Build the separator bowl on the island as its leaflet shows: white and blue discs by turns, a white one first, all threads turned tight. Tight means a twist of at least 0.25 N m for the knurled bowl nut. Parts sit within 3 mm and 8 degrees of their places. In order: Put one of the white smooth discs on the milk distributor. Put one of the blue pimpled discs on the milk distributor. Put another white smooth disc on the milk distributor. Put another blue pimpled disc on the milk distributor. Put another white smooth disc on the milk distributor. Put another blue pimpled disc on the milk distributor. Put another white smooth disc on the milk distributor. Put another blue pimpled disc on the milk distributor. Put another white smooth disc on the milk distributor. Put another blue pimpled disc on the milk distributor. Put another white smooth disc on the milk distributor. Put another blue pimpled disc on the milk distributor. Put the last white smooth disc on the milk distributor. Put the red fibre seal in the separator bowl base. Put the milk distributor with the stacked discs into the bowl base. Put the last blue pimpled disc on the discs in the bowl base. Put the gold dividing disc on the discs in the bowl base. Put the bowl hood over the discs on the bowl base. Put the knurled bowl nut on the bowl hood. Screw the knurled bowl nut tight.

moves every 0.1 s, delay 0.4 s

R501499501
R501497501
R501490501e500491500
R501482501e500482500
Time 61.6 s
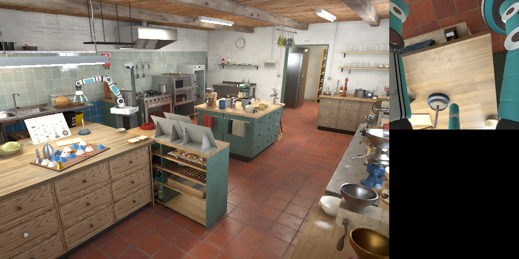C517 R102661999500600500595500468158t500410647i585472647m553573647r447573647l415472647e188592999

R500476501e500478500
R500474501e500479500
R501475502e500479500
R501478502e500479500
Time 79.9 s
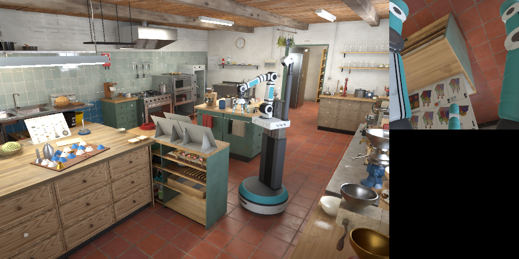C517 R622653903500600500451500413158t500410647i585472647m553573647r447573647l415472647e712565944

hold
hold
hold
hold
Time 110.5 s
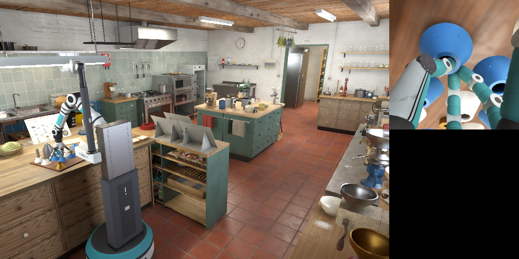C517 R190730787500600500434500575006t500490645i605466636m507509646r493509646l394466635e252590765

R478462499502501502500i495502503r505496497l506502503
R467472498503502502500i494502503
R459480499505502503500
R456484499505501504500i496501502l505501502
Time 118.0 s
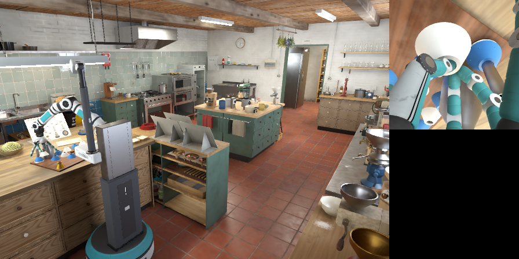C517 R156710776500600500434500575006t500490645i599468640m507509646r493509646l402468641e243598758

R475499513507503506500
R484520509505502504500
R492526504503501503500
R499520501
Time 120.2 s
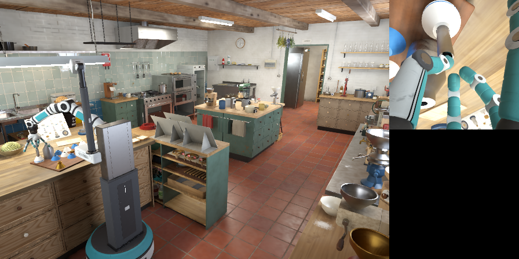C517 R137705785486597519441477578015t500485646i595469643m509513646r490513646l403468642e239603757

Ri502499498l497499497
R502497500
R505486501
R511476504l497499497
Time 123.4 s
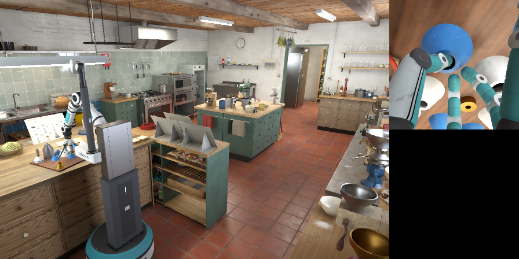C517 R200730809500600500434500575020t500482647i607465635m511514647r490514647l388464630e257589775

Rt500505500m496495500r503496500
Rt500505500r503495500
Rt500505500m497495500r504495500
Rt500503498i504499496m498497498r502497498
Rt500505497i502499498m496495497r503496497l500499500
R501498500t500507496i499501501m495495496r504495496l504501503
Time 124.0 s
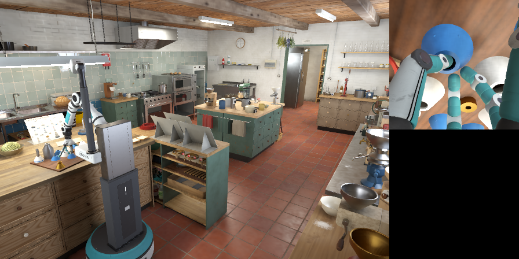C517 R200730809500600500434500575016t500484647i608465634m509513647r490513647l389464631e257590775

R501490500i496502503l507502505
R502480500i495502504r504495497l506502505
R501467500t500504498i496501503m497495497r503496497l506502505
R498458499l506502504
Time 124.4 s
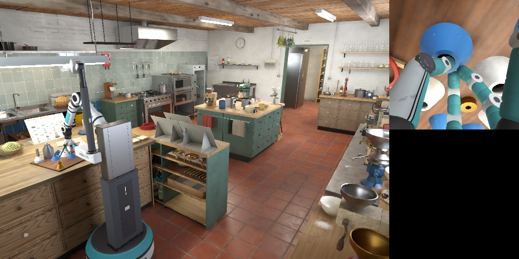C517 R200730809500600500434500575007t500488646i608465633m507509647r493509646l389464631e257590775

R488458495501500501500l506502504
R476464490502501502500t500505497i501500500l504502503
R465474486503501502500r502497498l505502503
R459483484503501502500t500504498m498496498
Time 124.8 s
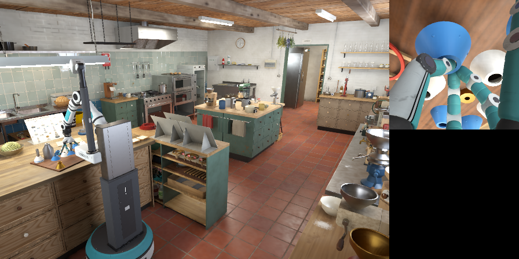C517 R200722809500600500434500575005t500490645i600468640m506509646r493508646l396466637e261585773

R456488483503502503500i499500501l502501501
R456488483504502504500i498501501l502501501
R457487483504501504500
R457487483504501504500
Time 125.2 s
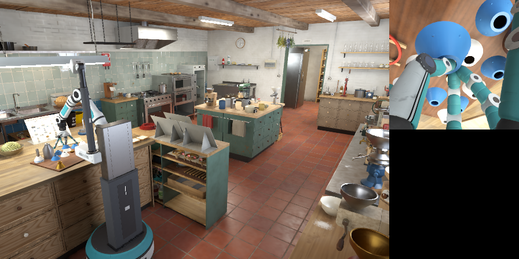C517 R190707805497600503435496576004t500490645i599468640m506508646r494508645l402468641e264581767

R457487483504501504500i497501501l502500501
R457487483503501503500
R457487483503501504500i496501502
R458490483504502504500i496501502
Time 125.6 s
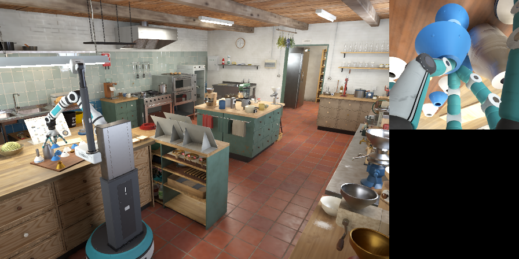C517 R169701797493599509437489577005t500489646i598469641m506508646r494508645l406470643e256586763

R465503486503501503500
R475516490502500502500
R487521495501500502500t500505497i498500501m498495497r503496498l501501500
R497519499t500504498r502497499
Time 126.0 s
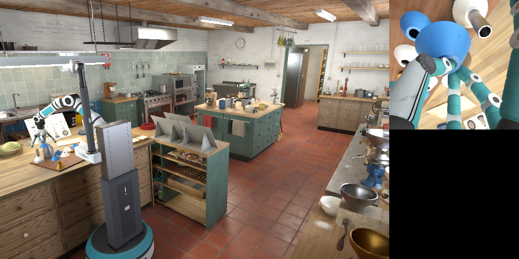C517 R149696790489598515439482577005t500489646i594470642m506508646r494508645l408470644e247593759

R502510500l501501500
R503503500m498496498r502497498
hold
hold
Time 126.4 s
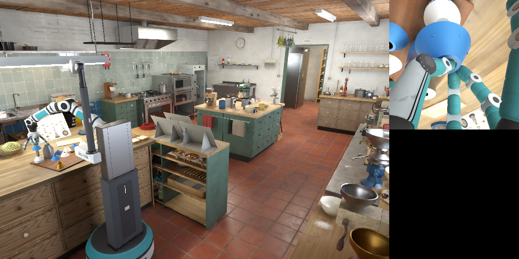C517 R137701785487597518441477577004t500489646i591470644m506508646r494508645l408470644e239602757

Rt500503498m499498498r501498498
Rt500501499m500499499r500499499
Rt500499500m500501500r500501500
hold
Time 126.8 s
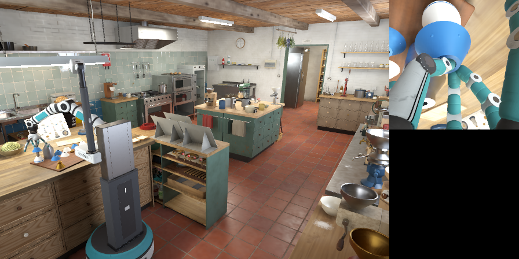C517 R137705785486597518441477577004t500489646i590470645m506508646r494508645l410471644e238603757

Rt500499500m501501500r499501500
Rm501501500r499501500
Rt500497500i505498497m502504500r498503500l495498497
Rt500495500i513496492m503505500r497505501l487495492
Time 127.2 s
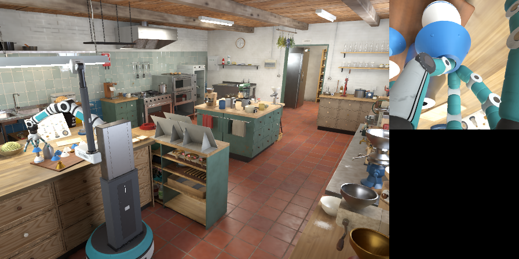C517 R137705785486597518441477577006t500488646i590470645m507508646r494508645l410471644e238603757

Ri513496492l484495490
Ri513496491l486495491
Ri510497493l490497492
Ri508498494r499501500l494498495
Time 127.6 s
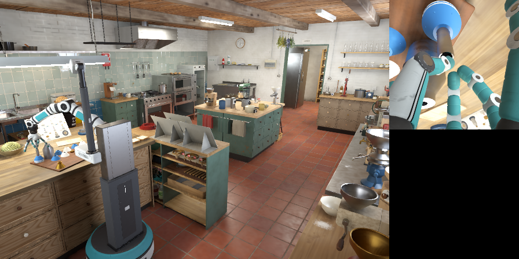C517 R137705785486597518441477577009t500487646i591470644m508510646r493509645l409471644e238603757

Ri505499495
Rl496499496
Ri503499497l497499497
R502496500
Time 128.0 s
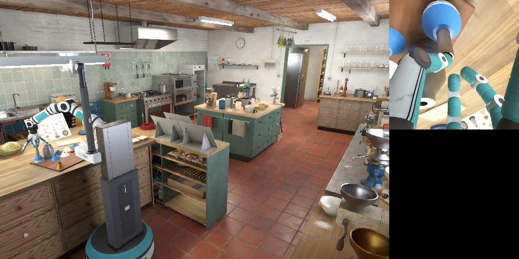C517 R137705785486597518441477577019t500482646i607465634m510514646r490513646l390464632e238603757

R502486501i504499496l497499497
R505476503i504499496
R518476511499501499500
R532483520498502498500i502499498
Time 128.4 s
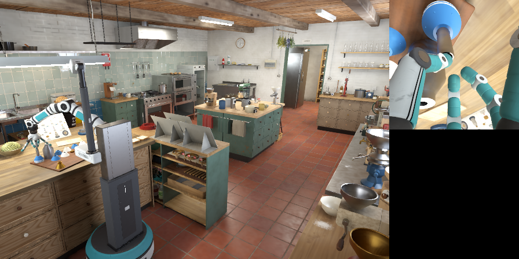C517 R137705785486597518441477577019t500482646i609465633m511514647r490514646l389464631e238603757

R539494526497502498500i502499498
R541502527497501498500i503499497
R542506527497501498500
R542506526497502498500
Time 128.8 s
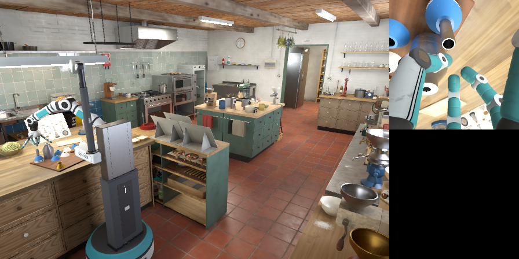C517 R140697787487597518441478578019t500482646i611465631m511514647r489514646l388464630e242598758

R542506526497502497500
R542506527497502497500
R542506527497502498500
R542506527497502498500
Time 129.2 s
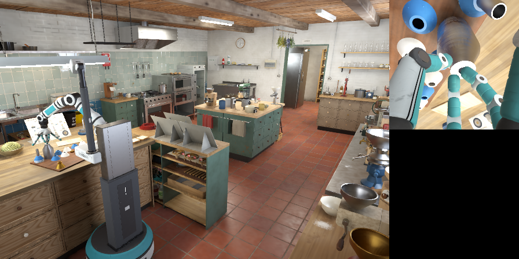C517 R158697799489598514442483580019t500482646i611464631m511514647r489514646l388464630e252589763

R542506527497502497500
R542507527497502497500
R542506527497502498500
R542507527497502498500
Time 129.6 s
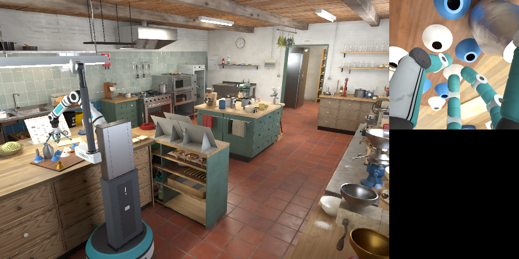C517 R176700810493599509444488582019t500482646i611464631m511514647r489514646l388464630e259584768

R541510526497501497500
R537515524497501497500
R526528517
R515539509
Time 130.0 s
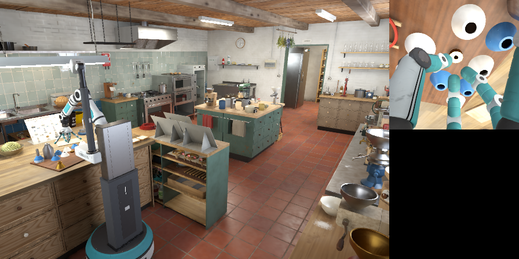C517 R194704822496600504447494584019t500482646i611464631m511514647r489514646l388464630e266582773

R507538503
R502529501500501500500
R501515500
hold
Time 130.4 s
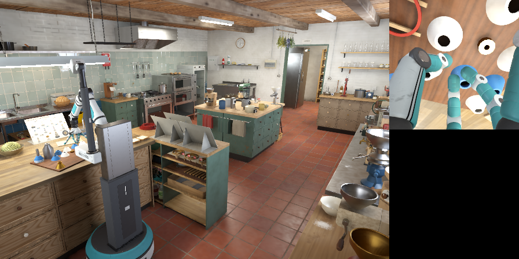C517 R209712832499600500448500585019t500482646i611464631m511514647r489514646l388464630e269584781

R502499499
hold
hold
hold
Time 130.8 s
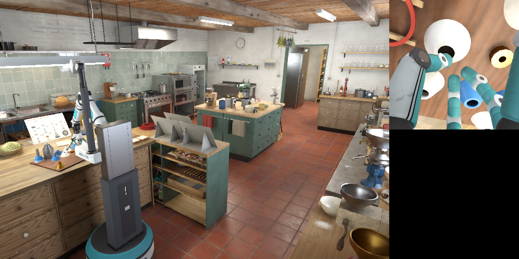C517 R211725833500600500448500586019t500482646i611464631m511514647r489514646l388464630e264590785

hold
R500499500
hold
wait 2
R502505500
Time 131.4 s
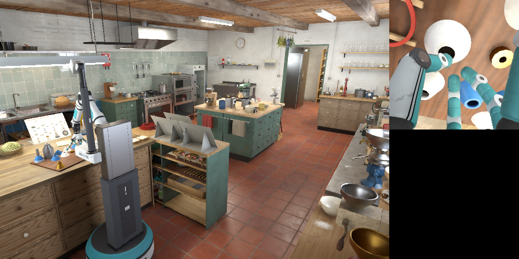C517 R211725833500600500448500586019t500482646i611464631m511514647r489514646l388464630e264589785

R503511500
R502512500
R501510500
R501506499
hold
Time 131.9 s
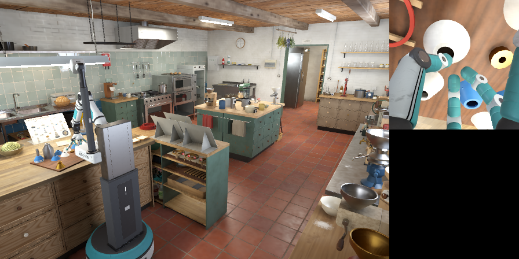C517 R211726833500600500448500586019t500482646i611464631m511514647r489514646l388464630e264590786

hold
hold
Rt500503500i502499498m498498500r502498500l499500499
Rt500504500m497496500r503497500
